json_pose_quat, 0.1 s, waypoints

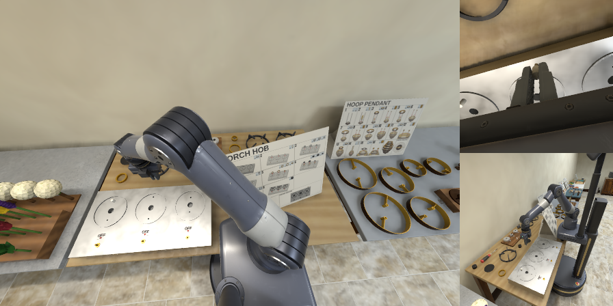R 368 458 149, 0 0 -100, -1 -100 0, 10. Base. Camera 14 149 778, 59 -5 -81, -9 -100 0
{"arm": {"position": [0.368, 0.458, 0.149], "rotation": [0.002, 1.000, -0.003, -0.001], "gripper": 0.010}, "base": [0.000, 0.000, 0.000]}

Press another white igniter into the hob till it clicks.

{"arm": {"position": [0.311, 0.488, 0.126], "rotation": [0.001, 1.000, 0.001, -0.001], "gripper": 0.000}, "base": [0.001, 0.000, 0.000]}
